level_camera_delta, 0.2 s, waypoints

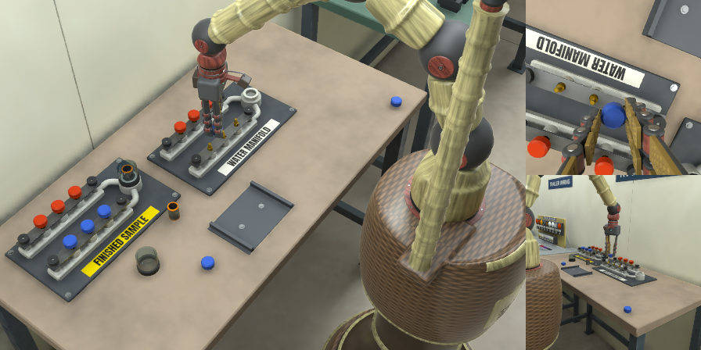R -123 1288 1286, 0 100 -1, -23 -1 -97, 30. Base. Camera 2297, 0 76 66, 100 0 0

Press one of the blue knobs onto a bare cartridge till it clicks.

R540510565501497499471 B500501500
